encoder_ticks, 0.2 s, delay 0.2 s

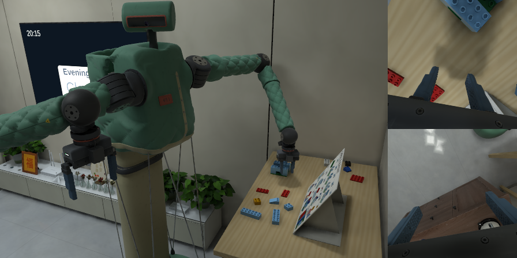R joints -55 76 73 129 95 -108 27, 440 -594 538, 0 0 -100, 0 100 0, 110. L joints 61 88 -106 118 63 -52 -9, 434 566 81, 0 1 -100, 75 66 0, 47. Torso joints 851. Base. Camera 1145 -990 970, -62 70 -35, 76 65 -4
1424,2913,2879,3515,3125,814,2356,110,2742,3045,837,3387,2767,1458,1944,47,851,0,0,2048

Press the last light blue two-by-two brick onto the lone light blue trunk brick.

1425,2913,2880,3515,3126,813,2356,110,2739,2926,868,3395,2735,1394,2230,50,850,0,0,2048
